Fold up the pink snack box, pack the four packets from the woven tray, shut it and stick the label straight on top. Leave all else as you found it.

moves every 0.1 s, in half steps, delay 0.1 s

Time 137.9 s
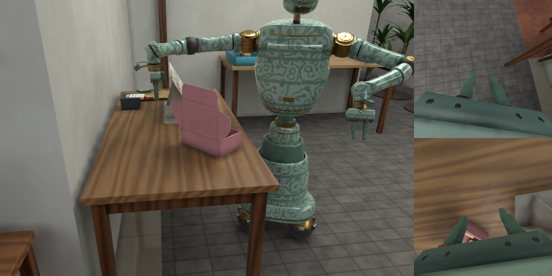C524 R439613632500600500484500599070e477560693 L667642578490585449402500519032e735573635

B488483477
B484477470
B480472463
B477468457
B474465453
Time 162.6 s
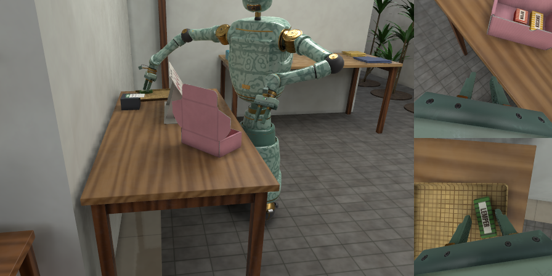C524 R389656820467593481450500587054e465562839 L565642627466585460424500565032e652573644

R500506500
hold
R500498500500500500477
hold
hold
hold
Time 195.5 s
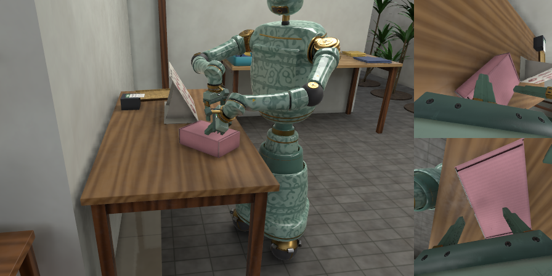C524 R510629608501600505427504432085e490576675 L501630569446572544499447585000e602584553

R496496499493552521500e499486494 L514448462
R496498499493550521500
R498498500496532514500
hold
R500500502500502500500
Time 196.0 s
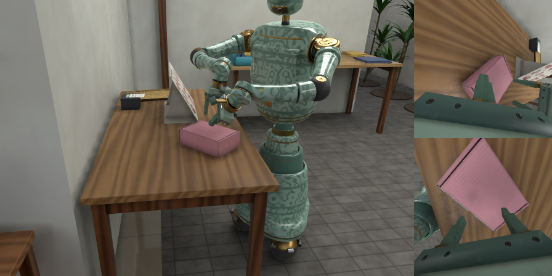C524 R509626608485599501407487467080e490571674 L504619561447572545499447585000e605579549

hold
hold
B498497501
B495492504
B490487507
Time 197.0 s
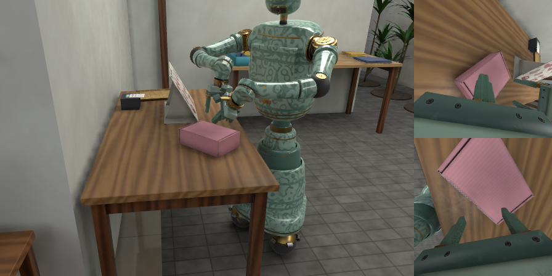C524 R511626617485599501408487464080e489571683 L508619570445572543496447584000e609579563

B472459521
B470456523
B468453524
B467452525
B466451526
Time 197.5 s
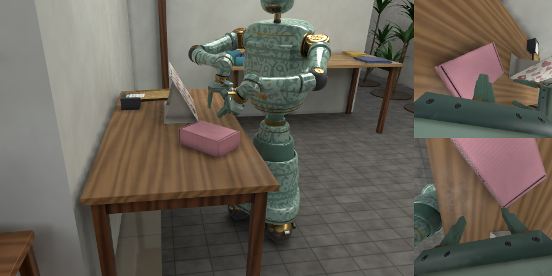C524 R513627636485599500411487457080e485571699 L514619589442572538489447584000e615579590

B466451526
B467451526
B468452525
B469454524
B471457522
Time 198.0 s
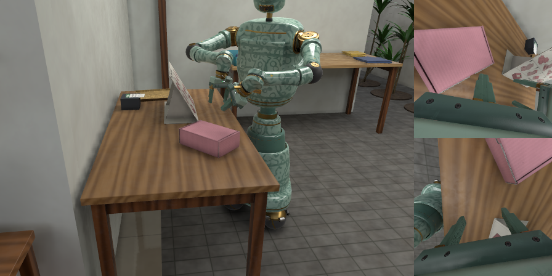C524 R513626658485599498415487448080e480571719 L519619611438572532481447583000e619579621

B473461521
B475464519
B478468516
B481473514
B485479512
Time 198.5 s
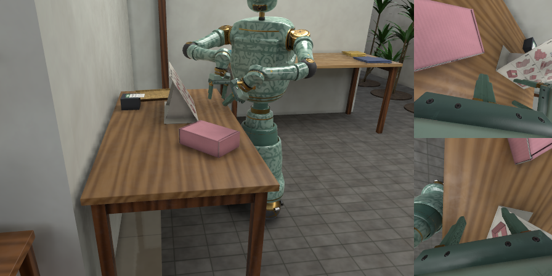C524 R512626676486599497419487442080e475571734 L521619629436572528475447581000e621579647

B489484509
B493489505
B496495502
hold
hold
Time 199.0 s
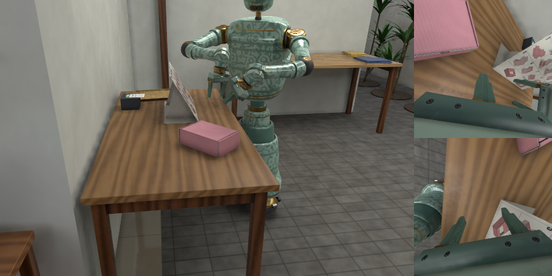C524 R511626682486599497421487440080e472571739 L521619636435572526473447580000e621579656

hold
hold
hold
hold
hold
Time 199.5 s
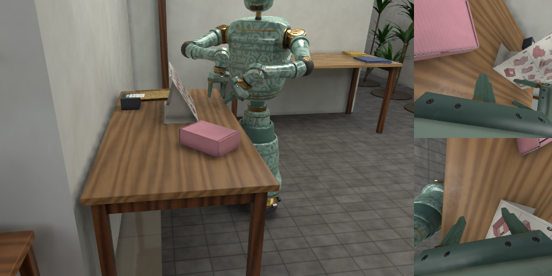C524 R512626682486599497421487440080e473571739 L522619636435572526473447580000e621579656

R463468521498504502503
R423436539497510504506
R400420548497512504500
R400422548497512504503
R400424546497512504500
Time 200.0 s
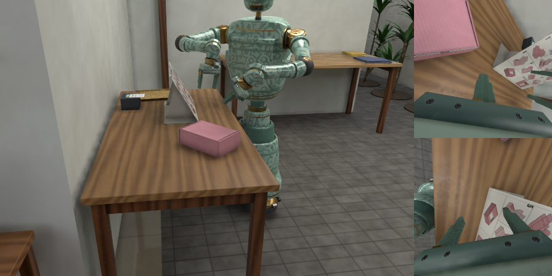C524 R496614690483599496418484446089e463563747 L521619636435572526473447580000e621579656

R398426544497512506504e455458574
R394428545497512506500e461466575
R390432546499512506503
R388438546499512506500
R388444546497512506504
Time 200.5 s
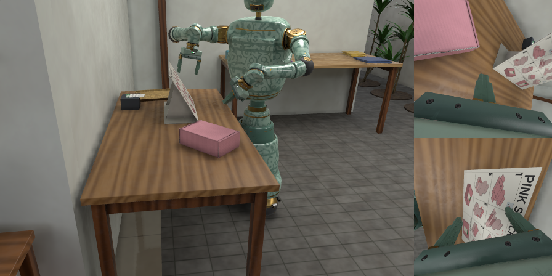C524 R469596701479598495413479455096e451553767 L522619636435572526473447580000e621579656

R387450550497514504500
R385458552497514506504
R383470553497514506500
R383484555497514506500
R384502560497516506500
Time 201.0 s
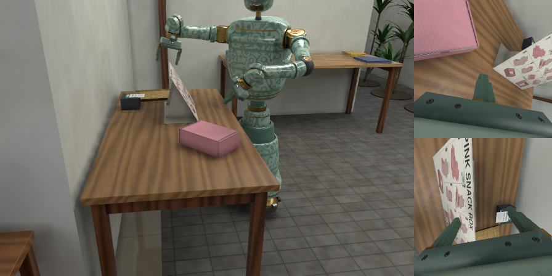C524 R439586714475597495409475467104e447549785 L522619636435572526473447580000e621579656

R388518562495516507500
R396540563495516507500
R403558564497514506503
R416576564497514506500
R428588562495514505500
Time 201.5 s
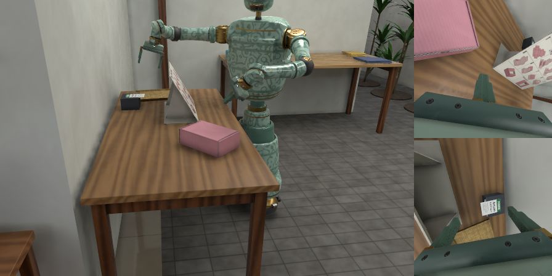C524 R412595730470595496407470480107e446555800 L522619636435572526473447580000e621579656

R441600558495512505500
R452604553497510506500
R460604539
R468594524497504504500
R482558510
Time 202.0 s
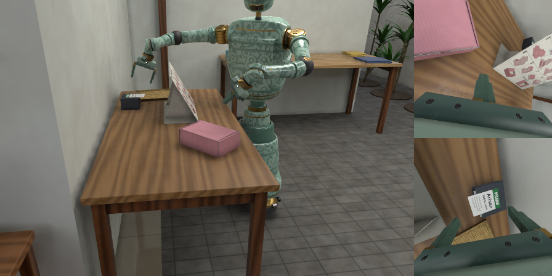C524 R398621744467594497406466489107e448562810 L522619636435572526473447580000e621579656

R498522502
R504502499500500500500
hold
hold
hold
hold
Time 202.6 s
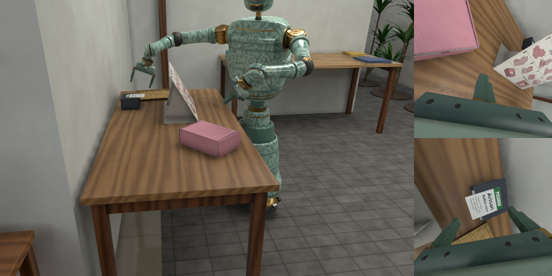C524 R396626744466594496407466490107e448565810 L522619636435572526473447580000e621579656

hold
R502498498
hold
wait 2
R488520498
R476542496500498500500
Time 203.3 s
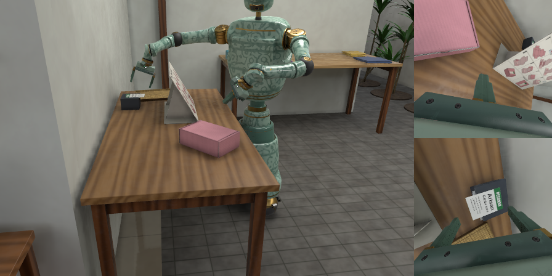C524 R396626744466594496407466490107e448565810 L522619636435572526473447580000e621579656

R472558496
R474560496500498500500
R476560496
R478556497
R484524500
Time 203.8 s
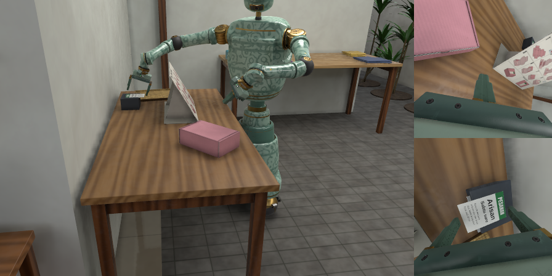C524 R390640743466594496407466488107e448570803 L522619636435572526473447580000e621579656

R488486500
R492464501
R492462499
R490466499
R488468498
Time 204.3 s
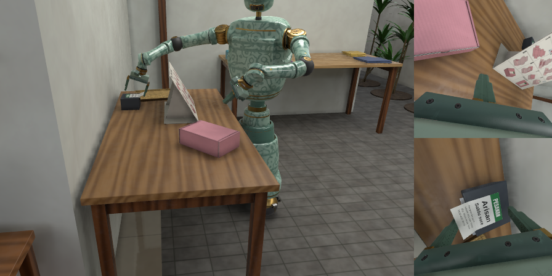C524 R387638743466594496407466488107e448571801 L522619636435572526473447580000e621579656

R492478499
R500490500500500500463
R512498502
R522502503500500500460
R529508506500500500464
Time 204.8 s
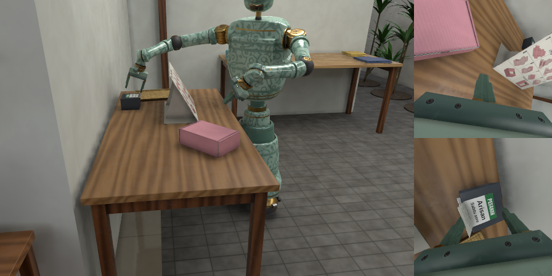C524 R386634742466594496407466488070e448569802 L522619636435572526473447580000e621579656

R531512507500500500460
R530516504500500500467
R526516504
R516514502
hold
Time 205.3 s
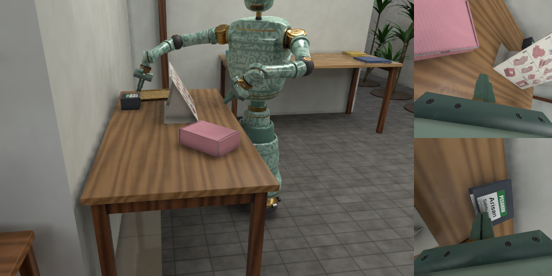C524 R394636743466594496407466488001e448569807 L522619636435572526473447580000e621579656

hold
hold
hold
hold
R484474500
R474442498
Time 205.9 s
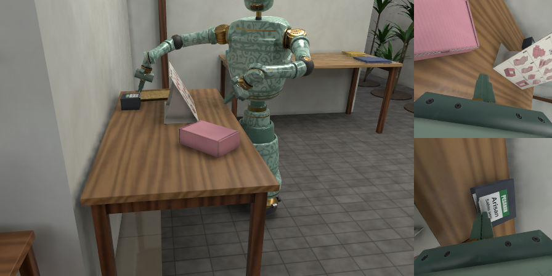C524 R394637743466594496407466489000e448569807 L522619636435572526473447580000e621579656

R470418498
R478420499
R484416500
R486420500e497472495
R492450499
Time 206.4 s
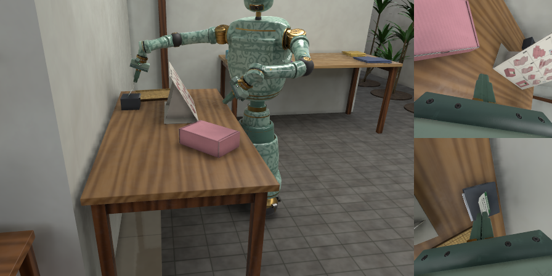C524 R389619743466594496407466488000e447564806 L522619636435572526473447580000e621579656

R498480500
R500498500
hold
R503496494498496502500
R518480458492474513500
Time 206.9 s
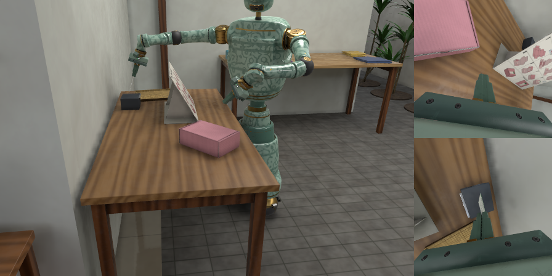C524 R387612743466594496407466488000e447562805 L522619636435572526473447580000e621579656

R534464422484452524500
R544460406481440530500
R545468414482442528500
R528482448487464516500
R511492481495486507500
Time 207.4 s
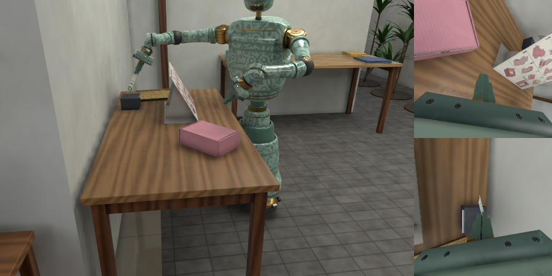C524 R396606725456585470425447460000e447562808 L522619636435572526473447580000e621579656

hold
hold
hold
hold
R500500502
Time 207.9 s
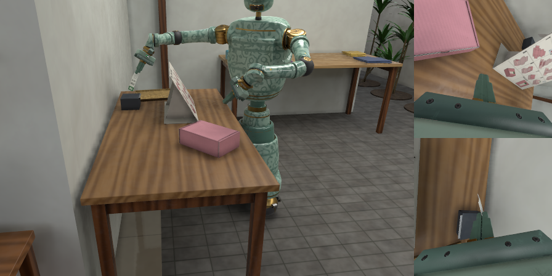C524 R397605723455583466429444457000e448562809 L522619636435572526473447580000e621579656

R498500502
hold
hold
hold
B501501500
B502502499
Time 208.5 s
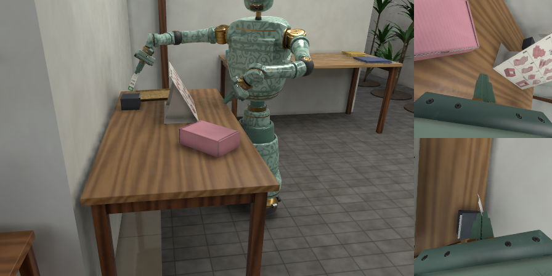C524 R396605723455583466429444457000e448562809 L522619636435572526473447580000e621579656

B505505497
B508508496
B511511495
B513513494
B516515493
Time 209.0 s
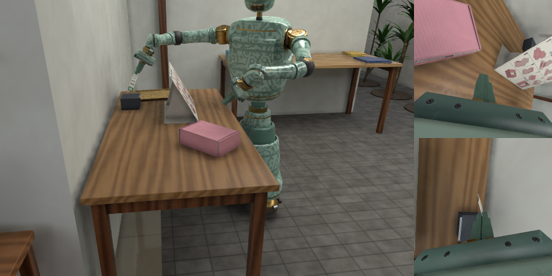C524 R397605720455583466429444458000e449562806 L521619632436572527474447581000e620579652

B518518492
B520520491
B521521490
B523523490
B525524489
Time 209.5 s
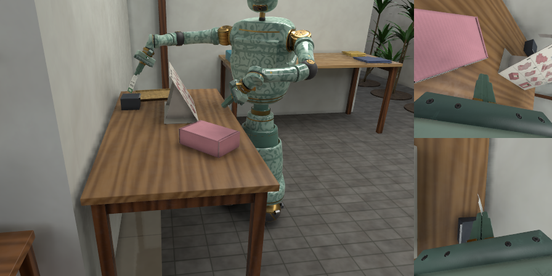C524 R398605712454583468427444460000e453562797 L519619620437572529477447581000e619579637

B526525488
B526526488
B527526488
B527526488
B527526488
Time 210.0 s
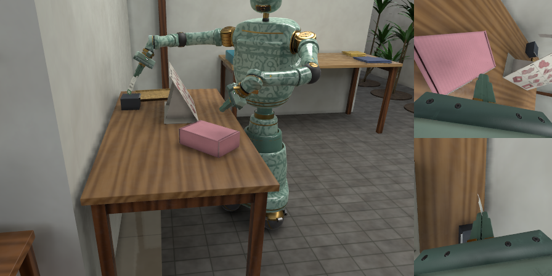C524 R399605701453583470426444463000e457562784 L516619604438572531480447582000e617579618

B526526488
B525525488
B524524489
B523523490
B521521491
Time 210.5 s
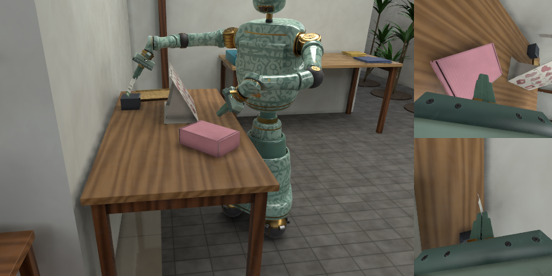C524 R400605691451583472424444467000e461562771 L513619589439572534484447583000e614579598

B519519491
B517517492
B515515493
B513512495
B510510496
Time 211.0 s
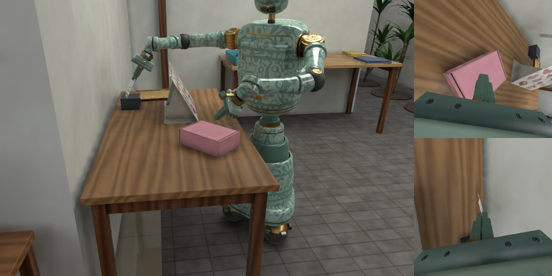C524 R400605684451583473423444469000e464562762 L510619578440572536486447583000e611579583

B507507497
B504504498
hold
hold
hold
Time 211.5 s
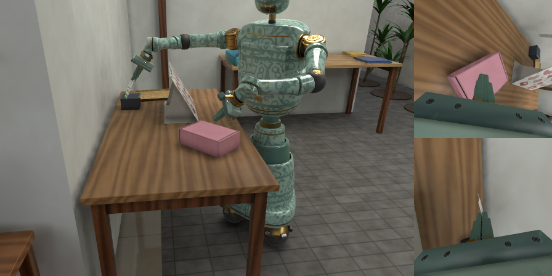C524 R400605681450583473423444469000e465562758 L509619575441572536487447584000e610579579

hold
R507496495
R536488463500496502500
R569480429497492504500
R590476410497492506500
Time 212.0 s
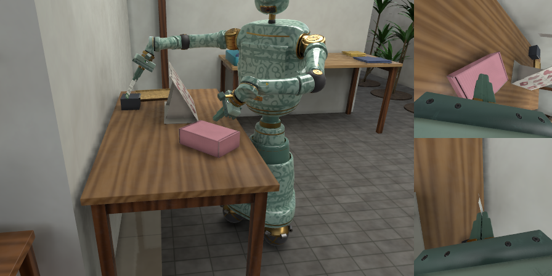C524 R405603676450582472424443468000e464562757 L509619576441572536487447584000e610579579

R594476411497492506500
R596480413499490506500
R596482415497488506500
R599488418497488506500
R603492420497488506500e492500432
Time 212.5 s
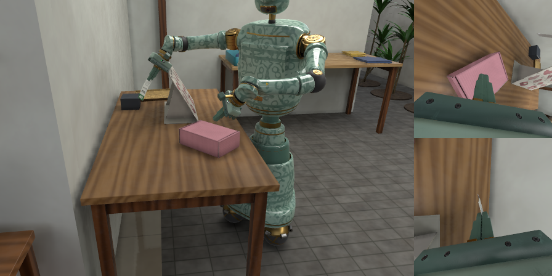C524 R429598653449579466430438463000e462564746 L509619575441572536487447584000e610579579

R605496423497488508500
R604502425497488508500
R606510427497488506500
R608514427497488506500
R608520429497486506500
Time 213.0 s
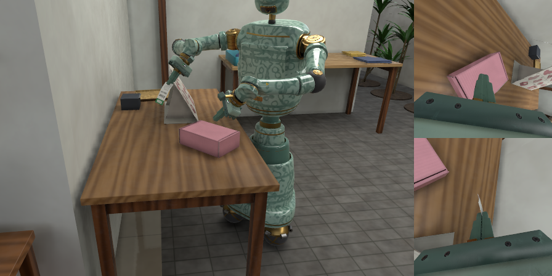C524 R456599633448574458439433458000e461566726 L509619575441572536487447584000e610579579

R607526431497486508500
R605532433497488506500
R603534430497488506500 L504500503500502500500
R601538430497488506500 L524510514494514497500
R601542430497488506500 L545520525489528494500
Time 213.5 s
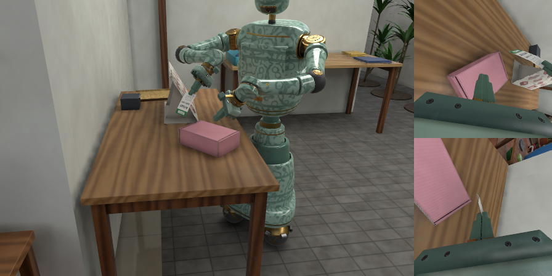C524 R484607615448570451448429453000e468572702 L510619576441572537488447584000e610579579

R599544430497490506500 L556526531485536494500
R591542433497490506500 L554524528487536494500
R557528458 L536516519493524495500
R522510485
hold
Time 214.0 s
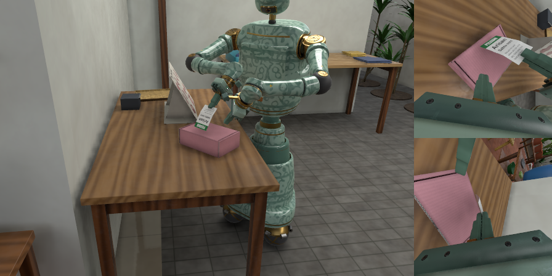C524 R504616599449567446455426451000e483580683 L521625582455579542508456590000e615580578

hold
hold
hold
hold
hold
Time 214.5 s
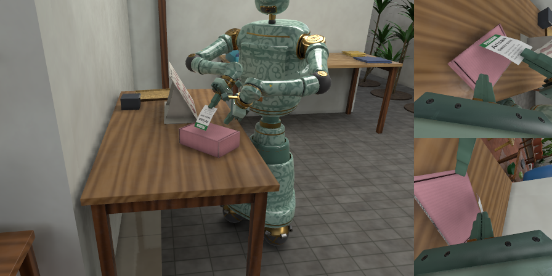C524 R504616600449567446454426451000e483580682 L521625582455579542508456589000e615580578

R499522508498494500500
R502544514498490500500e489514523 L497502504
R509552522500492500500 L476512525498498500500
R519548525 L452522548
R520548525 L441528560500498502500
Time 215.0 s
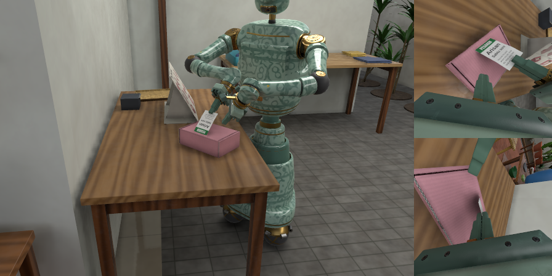C524 R506625603452567443457426449000e481583686 L518626585455579542507456590000e614580578

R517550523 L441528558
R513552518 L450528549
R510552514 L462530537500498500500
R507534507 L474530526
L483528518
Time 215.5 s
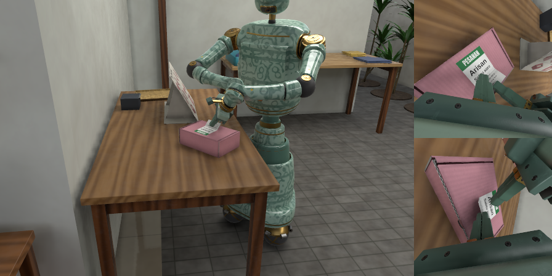C524 R509638607452567443457426449000e484590688 L505634597454579541506456590000e602585584

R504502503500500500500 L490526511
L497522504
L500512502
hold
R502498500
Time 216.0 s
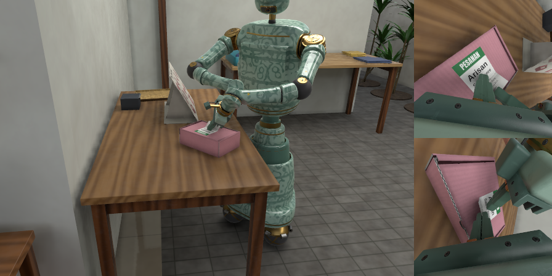C524 R509638607452566443457425449000e484591689 L503639599454579541506456590000e599588586

hold
L500504500
L500506500
L500508500
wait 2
R500496500500500500516
R500494498
R500492498
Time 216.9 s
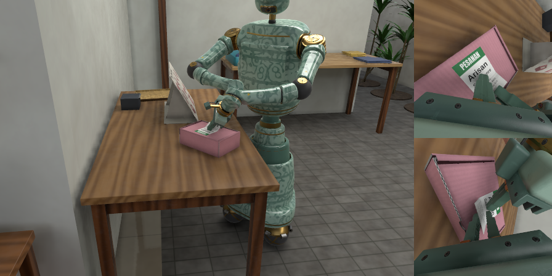C524 R509638607452566443457425450016e484591689 L503639599454578541506456590000e599589587

R502492502502498498505
R510480514e494490499
R517468523507500495516 L500504500
R507472509521500483500 L500488500
R488486488537500469513 L505468497498500500510
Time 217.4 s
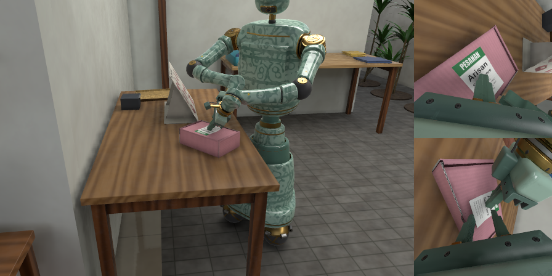C524 R512634610454570445455429446037e483590689 L503639599454579541506456590000e599589587

R478498474546500462500 L526448478498500500507
R478504472546500460510 L551440455500500500532e550464465
R480512473546500460500 L575444434e568464464
R481520475546500460506 L589450420500500500540
R483526477540500463500 L596452415500500500528
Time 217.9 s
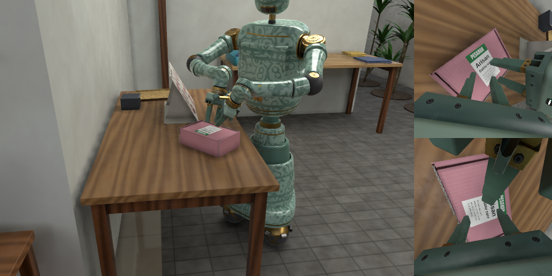C524 R506635604483596480438474426066e484581682 L514627589454579540505457590044e609582580

R487532482533500470500 L591456421
R491534491519500483500 L560472450
R496532499507500495500 L525488481
R495520503
hold
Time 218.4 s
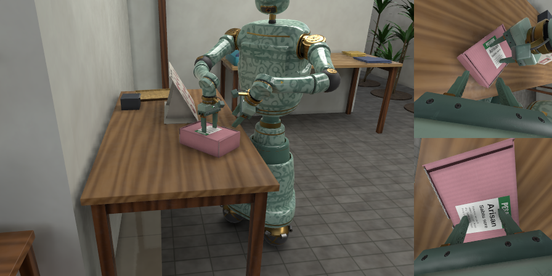C524 R503642600500600500436500423066e495581672 L529620576453579541506457590060e623577576

hold
hold
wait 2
R498506502 L498500498
hold
hold
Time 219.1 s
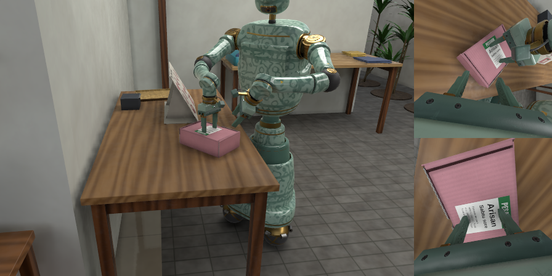C524 R503642600500600499436499423066e495581672 L529620576454579541506457590060e623577576

hold
R498510502
R498512502
hold
L498500500
R497512504
hold
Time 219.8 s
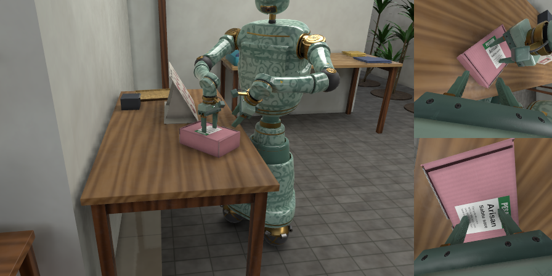C524 R503642600499600499436498423065e495581672 L529619576454579541506457590060e623577576

hold
R498514502
hold
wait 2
R497482506
R492448511502500498505
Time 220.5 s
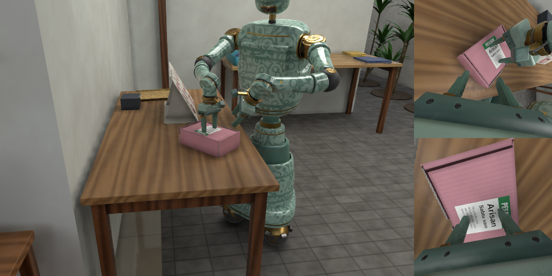C524 R503642600499600498436498423065e495581672 L529619576454579540506457590060e623577576

R473428530495500503500
R455432558491500509508
R440440578488500510500
R433448583486500512505
R431450585486500514500
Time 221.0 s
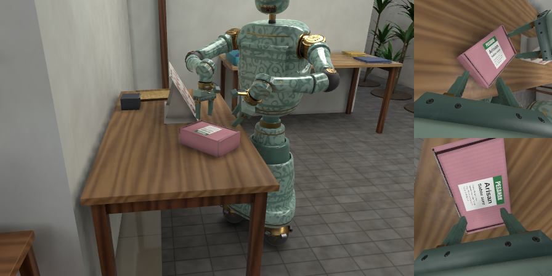C524 R495628610495600493436491423075e480576684 L529619576454579541506457590060e623577576

R435454581486502512500
R460470553491502507500
R485488522
hold
hold
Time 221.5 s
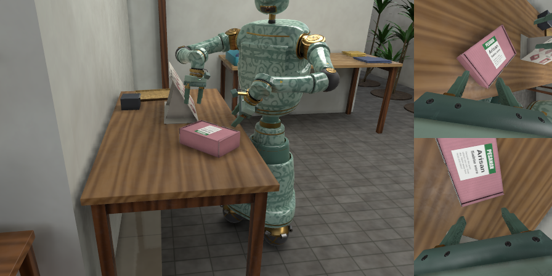C524 R483619625487598483437479425080e468573703 L529619576454579541506457590060e623577576

hold
R500500502
hold
hold
hold
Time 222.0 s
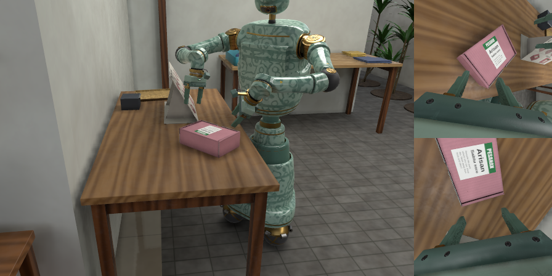C524 R483619625487598484437479425080e468573703 L529620575454579541506457590060e623577576

hold
hold
hold
hold
hold
